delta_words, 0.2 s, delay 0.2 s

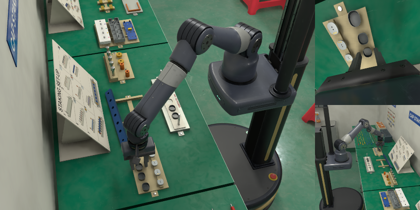R -68 1097 783, -1 100 0, -96 -1 -27, 39. Base. Camera 1925, 0 71 71, 100 0 0

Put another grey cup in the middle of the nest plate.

R right 1 down 2 tipaway 0 close 39 B500500500
